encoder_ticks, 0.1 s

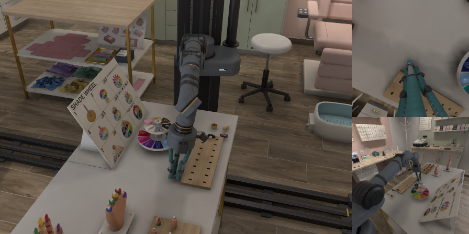R joints 16 -11 71 38 -31 77 5, 751 -129 24, 9 -15 -99, -47 -88 9, 18. Torso joints 702. Base. Camera 1769 -139 985, -82 1 -57, 1 100 1
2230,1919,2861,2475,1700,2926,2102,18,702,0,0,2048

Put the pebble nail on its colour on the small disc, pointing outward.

2293,1853,2771,2613,1732,2861,2045,0,702,0,0,2048
